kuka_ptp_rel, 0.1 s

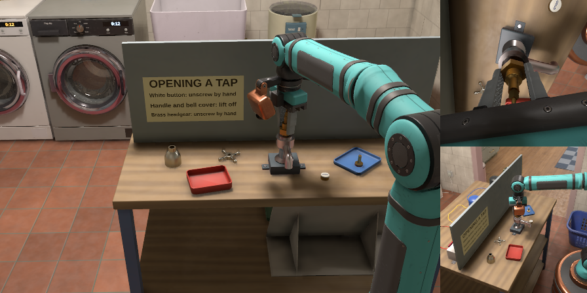R joints 8 -6 103 0 82 -101, 596 -75 986, 0 0 -100, -100 -5 0, 33. Camera -413 582 1646, 78 -35 -52, -42 -91 -2

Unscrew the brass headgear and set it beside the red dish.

PTP_REL {A1 0.12, A2 -0.14, A3 0.13, A4 0.17, A5 -0.32, A6 -12.09}
GRIP(25.0)
